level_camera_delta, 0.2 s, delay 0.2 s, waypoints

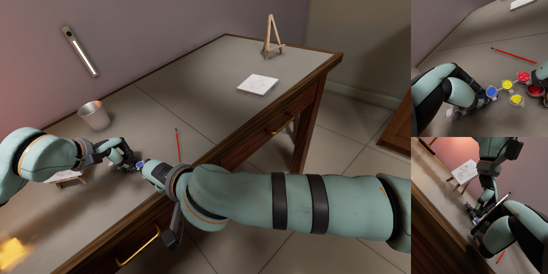R -187 347 238, -41 85 33, -65 -53 54, 0, tips 18 37 68, 15 40 104, 5 37 62. L -254 349 300, 29 96 -2, -4 0 -100, 0, tips 12 -32 105, 14 -43 106, 5 -37 58. Camera 366, -14 69 71, 98 20 0

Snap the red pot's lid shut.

R504485521500500500500t501500501i500500501m500499500 L500500500500500500501t501492498i500503499m500500500
